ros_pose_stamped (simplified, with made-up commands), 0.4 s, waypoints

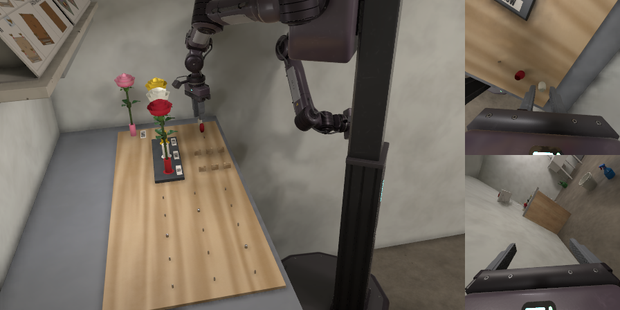R -102 -292 883, -82 -55 -18, -21 58 -79, 110. L 525 -64 936, -1 0 -100, 86 -51 0, 28. Base. Camera -217 1272 1552, 37 -81 -46, -92 -40 -4
right_pose: {position: {x: -0.1017, y: -0.2919, z: 0.8835}, orientation: {x: -0.132, y: -0.756, z: 0.442, w: 0.465}}
right_gripper: {position: 0.1100}
left_pose: {position: {x: 0.5252, y: -0.0641, z: 0.9360}, orientation: {x: 0.869, y: 0.495, z: -0.003, w: 0.000}}
left_gripper: {position: 0.0280}
base: {forward: 0.0000, left: 0.0000, turn_left: 0.000}

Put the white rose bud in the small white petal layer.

right_pose: {position: {x: -0.1018, y: -0.2916, z: 0.8833}, orientation: {x: -0.132, y: -0.755, z: 0.442, w: 0.465}}
left_pose: {position: {x: 0.5246, y: -0.0638, z: 0.9261}, orientation: {x: 0.869, y: 0.494, z: -0.003, w: 0.000}}
base: {forward: 0.0000, left: -0.0001, turn_left: 0.000}
